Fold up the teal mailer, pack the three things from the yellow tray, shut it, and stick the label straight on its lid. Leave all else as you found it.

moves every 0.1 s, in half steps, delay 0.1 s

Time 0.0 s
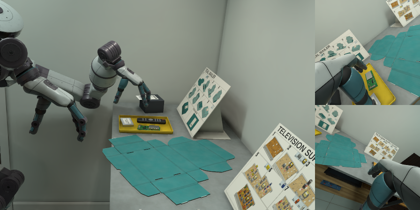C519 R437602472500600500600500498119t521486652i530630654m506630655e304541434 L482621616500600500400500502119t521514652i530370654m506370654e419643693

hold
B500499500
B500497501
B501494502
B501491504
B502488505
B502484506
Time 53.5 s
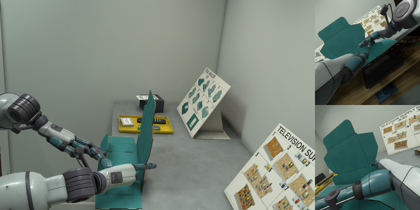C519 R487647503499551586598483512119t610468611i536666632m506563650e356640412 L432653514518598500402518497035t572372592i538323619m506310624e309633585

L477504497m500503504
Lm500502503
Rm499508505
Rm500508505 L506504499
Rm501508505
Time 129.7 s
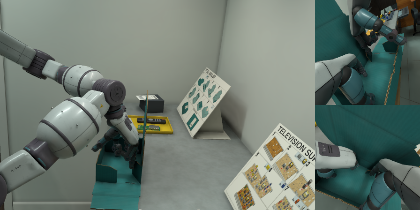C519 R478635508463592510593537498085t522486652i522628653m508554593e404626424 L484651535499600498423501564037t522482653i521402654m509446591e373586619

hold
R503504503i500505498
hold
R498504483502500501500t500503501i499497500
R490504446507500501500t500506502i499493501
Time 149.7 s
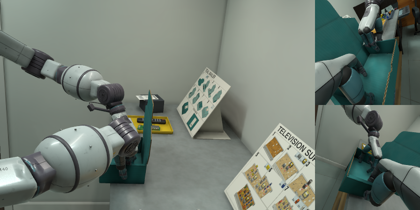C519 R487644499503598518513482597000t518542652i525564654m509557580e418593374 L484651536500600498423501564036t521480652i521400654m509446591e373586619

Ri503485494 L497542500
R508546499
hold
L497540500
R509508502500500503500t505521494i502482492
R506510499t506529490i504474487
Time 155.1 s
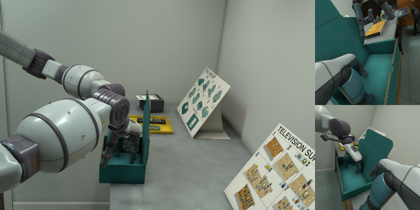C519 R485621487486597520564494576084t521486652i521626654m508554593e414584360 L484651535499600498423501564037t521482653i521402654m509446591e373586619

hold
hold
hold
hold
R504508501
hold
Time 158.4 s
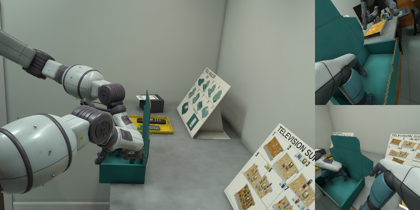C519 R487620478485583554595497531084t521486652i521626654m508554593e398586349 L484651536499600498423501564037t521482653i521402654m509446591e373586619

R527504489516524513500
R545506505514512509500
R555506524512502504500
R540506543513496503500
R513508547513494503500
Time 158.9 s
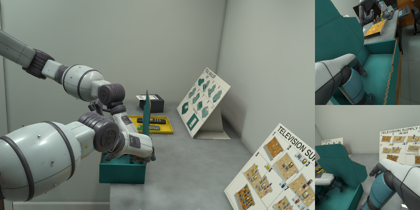C519 R495620482485574565597500523084t521486652i521626654m508554593e400591355 L484651535499600498423501564037t521482653i521402654m509446591e373586619

R500506531
R500504513
hold
L493538502
hold
hold
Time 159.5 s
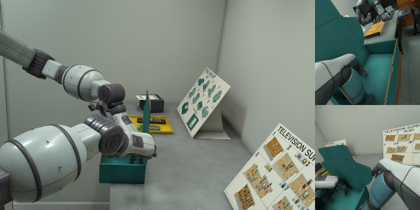C519 R495620486483572567597500524084t521486652i521626654m508554593e401594357 L484651536499600498423501564037t521482653i521402654m509446591e373586619

R484506497503500503500
R465506495506500502500
R455508492507500503500
R454508496509500502500i500504499e469492472
R456512503509504502500
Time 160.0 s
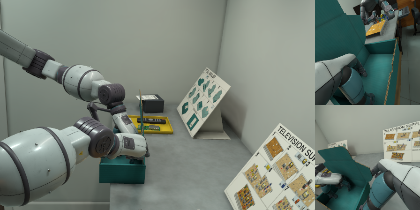C519 R486621485482569571597500524085t521486652i521629653m508554593e395593352 L484651536499600498423501564037t521481653i521402654m509446591e373586619

R457512514510508503500i500503499
R460512524512512504500i501499501
R464512532513512503500i501496502
R470510540512514502500
R478506546512516502500i502494503
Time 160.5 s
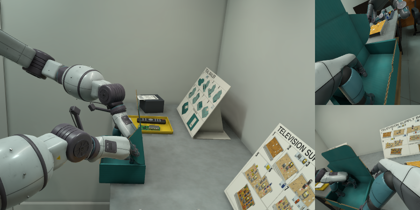C519 R477622490489561579599500514087t521486652i521633651m508554593e384602354 L484651535499600498423501564037t521482653i521402654m509446591e373586619

R488502550509520502500i502494502
R494500552504520501500i502495502
R500500554502520501500i502494502
R506498553500520500500
R512500551499520502500
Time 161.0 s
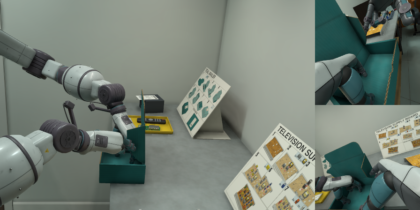C519 R475621502504557582600500495084t521486652i522628653m508554593e374621373 L484651536499600498423501564037t521482653i521402654m509446591e373586619

R519500549499520502500
R528500548500518500500e499540584
R530502545500514500500e506530575
R537504540498510499500i501500500e515524567
R541508536497510500500i501502500e518520561
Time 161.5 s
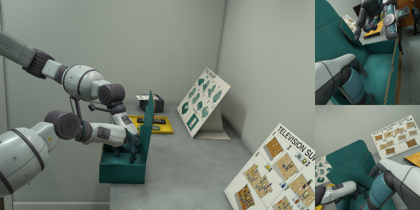C519 R482620513515557581598500481083t521486652i522626654m508554593e373631393 L484651536499600498423501564037t521481653i521402654m509446591e373586619

R544508531499508502500i500503499
R545506524500506500500
R530506514500504500500
R515506507
Ri500509496
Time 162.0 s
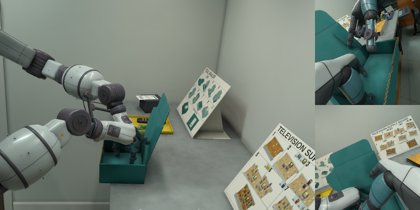C519 R489620518519557580597500476081t521486652i522621655m508554593e377633402 L484651536499600498423501564037t521481653i521402654m509446591e373586619

Ri500512496
Ri500513495
Ri500515495
Ri500515494
Ri500515494
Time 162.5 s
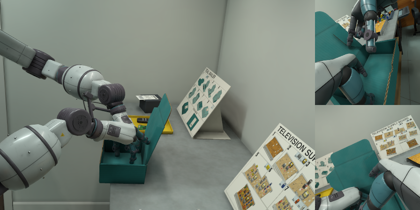C519 R489620518519557580597500477083t521486652i522625654m508554593e377633402 L484651536499600498423501564037t521481653i521401654m509446591e373586619

Ri500514494
Ri500514494
Ri500515494
hold
Ri499516493
L494540501
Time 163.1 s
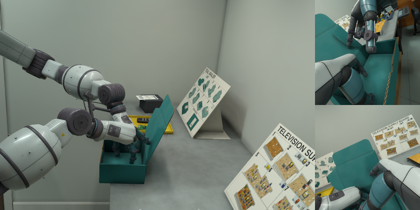C519 R488620518518557580597501477085t521486652i522628653m508554593e377633402 L484651536499600498423501564037t521481653i521401654m509446591e373586619

R491502482498498499500
R459502462496490499500i500515493
R440502441492482501500
R443502433489476501500i500507496e499448378
R460500429485472503500i500504498e522428368
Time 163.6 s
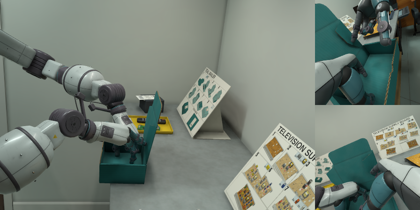C519 R479620510512561579599500485089t521486652i521638649m508554593e375627385 L484651535499600498423501564037t521482653i521402654m509446591e373586619

R475500423482470503500i500502499e536410367
R483498419477472502500i500495502e540402375
R486496416473474501500i500493503e537400388
R486490435473482496500i500494502e525424422
R491482467474494484500 L493538502
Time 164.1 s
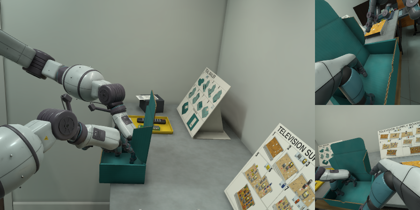C519 R471620490496575566600499508086t521486652i522630652m508554593e382606357 L484651535499600498423501564037t521482653i521402654m509446591e373586619

R494480495476502475500
R495478506476506473500
R497476507477506471500
R498476506479506472500
R498478506479506472500
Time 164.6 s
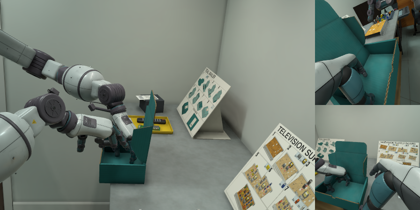C519 R470614487516585550597478507085t521486652i522629652m508554593e381609361 L484651535499600498423501564037t521482653i521402654m509446591e373586619

R498480506477508471500
R496480505477508471500
R495480506479508472500e501518524
R498482506479506472500
R498482506477506471500
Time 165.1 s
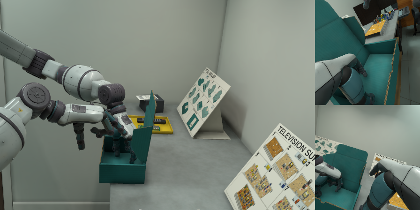C519 R469608487541586532589455506085t521486652i522629652m508554593e381614367 L484651535499600498423501564037t521482653i521402654m509446591e373586619

R499488504482506478500
R502494504
hold
R504504501
hold
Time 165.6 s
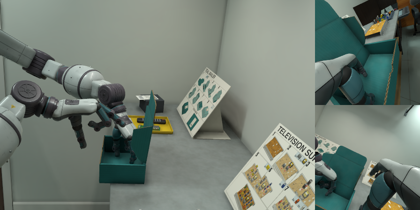C519 R469605487552582522583445508085t521486652i522629652m508554593e381617370 L484651535499600498423501564037t521482653i521402654m509446591e373586619

hold
hold
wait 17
R528486523497498487500
R552470547496496473500
R565460560495494468500e539514550
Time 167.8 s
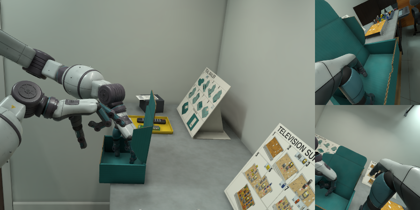C519 R472603490557579522580440509085t521486652i522629652m508554593e383618375 L484651535500600498423501564037t521482653i521402654m509446591e373586619

R563462559496494466500e539508544
R563462556495494465500e537506543
R566466556496494466500e535508546
R575476550497496475500e538506549
R584492545500500484500e540506553
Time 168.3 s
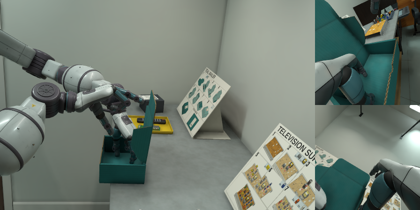C519 R488591505576561522559421515085t521486652i522629652m508554593e394620387 L484651535499600498423501564037t521482653i521402654m509446591e373586619

R592504539501504493500e541504557
R590508535503504497500e538500554
R559506522501502498500
R526504509
hold
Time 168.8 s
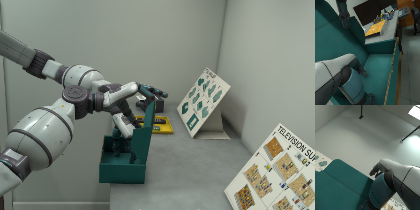C519 R506590513580557520555418514085t521486652i522629652m508554593e401620397 L484651535499600498423501564037t522482653i521402654m509446591e373586619

R504504498
hold
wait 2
R506504502
hold
hold
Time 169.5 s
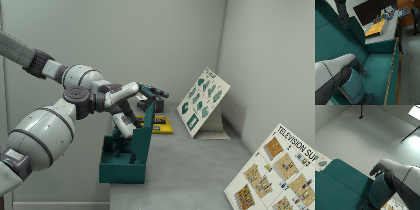C519 R506590513580556520555417514085t521486652i522629652m508554593e401620397 L484651535499600498423501564037t521482653i521402654m509446591e373586619

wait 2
R504518501
R503534500
R503544500
R500540500
R486528499501500498500e481510492
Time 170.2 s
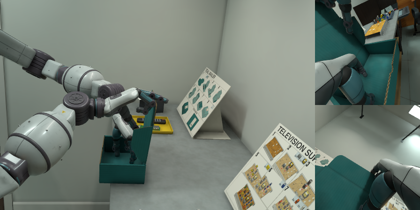C519 R506597513580556520555417514086t521486652i521630652m508554593e398623397 L484651535499600498423501564037t521482653i521402654m509446591e373586619

R468518498e474510487
R457516496500500497500e467512486
R455516495i500493503e464512487
R457520496501500496500i500492503e462514487
R463522498501500493500i500489504e459516490
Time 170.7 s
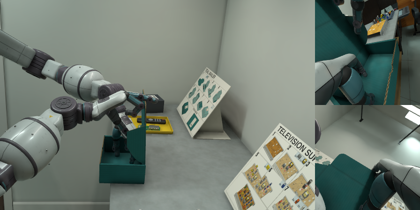C519 R495598511582553521551415513089t521486652i521637650m508554593e390625394 L484651536499600498423501564037t521481653i521402654m509446591e373586619

R474530500501500486500i500487505e454520496
R486536501505500481500i501487505e454520499
R503540503504500483500i501485505
R517544504502500488500i501481506
R537548505i501480506
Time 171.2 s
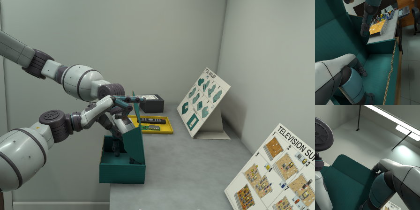C519 R490600511590538523537408509089t521486652i522638649m508554593e381629394 L484651536500600498423501564037t521480653i521401654m509446591e373586619

R549548506500500500500i501478507
R556538507i501482505
R552528506i500488503
R543532504497500503500i500489502e520494511
R537538502498500506500m501501501e518494507
